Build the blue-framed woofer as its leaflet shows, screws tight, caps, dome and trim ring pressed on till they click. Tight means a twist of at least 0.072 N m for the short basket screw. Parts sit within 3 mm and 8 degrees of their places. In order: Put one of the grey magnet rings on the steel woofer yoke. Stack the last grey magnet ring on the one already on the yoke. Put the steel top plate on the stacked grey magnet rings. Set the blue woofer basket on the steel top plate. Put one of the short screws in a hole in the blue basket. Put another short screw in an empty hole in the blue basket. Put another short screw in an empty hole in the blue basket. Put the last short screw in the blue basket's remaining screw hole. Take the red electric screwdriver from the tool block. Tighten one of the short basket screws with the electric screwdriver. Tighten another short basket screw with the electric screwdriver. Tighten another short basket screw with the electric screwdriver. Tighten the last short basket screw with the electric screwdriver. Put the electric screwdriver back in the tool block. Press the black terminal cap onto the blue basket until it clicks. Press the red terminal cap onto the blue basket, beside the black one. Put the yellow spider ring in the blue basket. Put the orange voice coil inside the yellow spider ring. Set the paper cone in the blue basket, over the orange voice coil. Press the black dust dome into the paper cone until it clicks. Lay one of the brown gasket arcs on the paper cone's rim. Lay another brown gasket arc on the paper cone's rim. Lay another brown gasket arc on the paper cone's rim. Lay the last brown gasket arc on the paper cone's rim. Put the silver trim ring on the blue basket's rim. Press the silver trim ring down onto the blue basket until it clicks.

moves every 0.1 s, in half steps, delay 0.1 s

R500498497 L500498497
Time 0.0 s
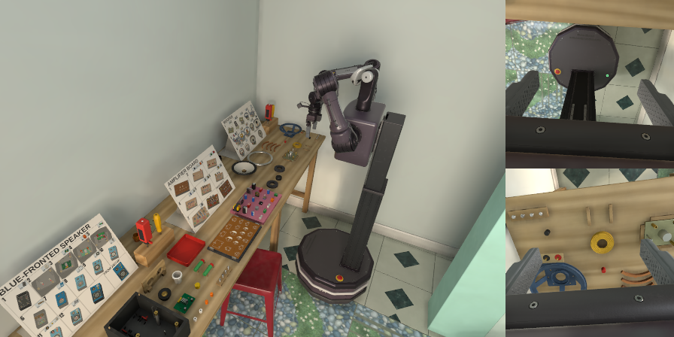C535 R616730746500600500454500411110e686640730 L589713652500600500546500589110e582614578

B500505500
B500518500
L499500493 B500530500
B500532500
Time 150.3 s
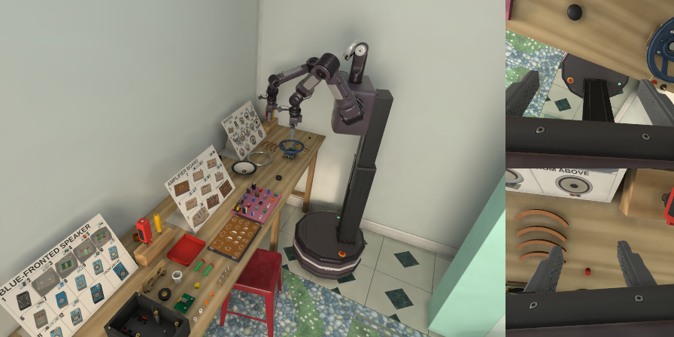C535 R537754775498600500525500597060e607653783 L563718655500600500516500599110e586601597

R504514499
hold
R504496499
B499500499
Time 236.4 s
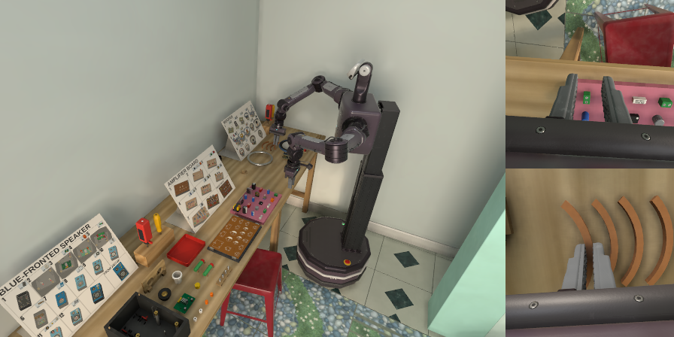C535 R547784741489597479410499544007e619679770 L559763589500600500455500411026e593669528

R511418473
R517424460
R521436447
R526448434
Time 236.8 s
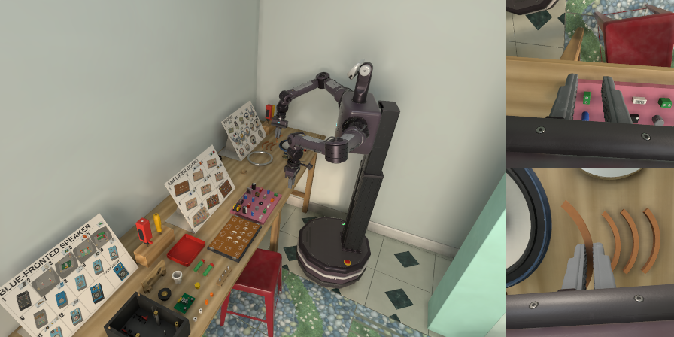C535 R550767736489597478411500545007e625674771 L559763589500600500455500411026e593669528

R526476437500500500500
R520514452
R514530470
R507516486
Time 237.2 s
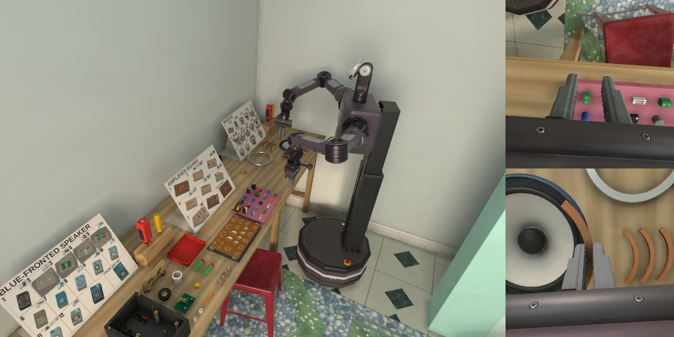C535 R555762723489597479411500545007e625673771 L559763589500600500455500411026e593669529

R503502497
hold
hold
R503508500500504500500
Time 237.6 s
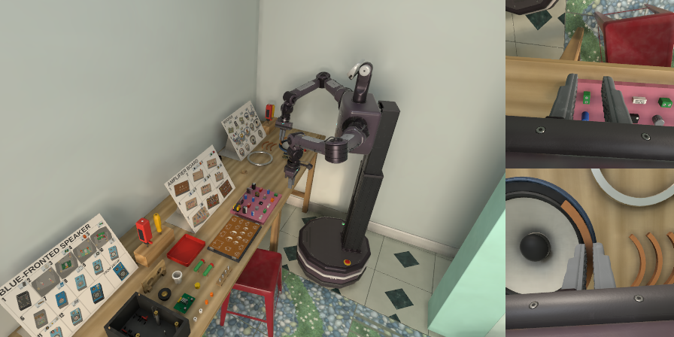C535 R555764721489597478411500545007e625673771 L559763589500600500455500411026e593669529

R503516500499508498500
R503520500
R502516499
R502508499
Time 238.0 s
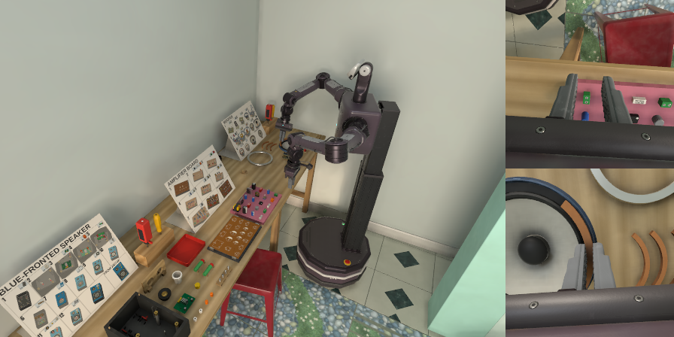C535 R555767722489597478412501548007e624675771 L559763589500600500455500411026e593669528

hold
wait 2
R503500500500500500510
hold
hold
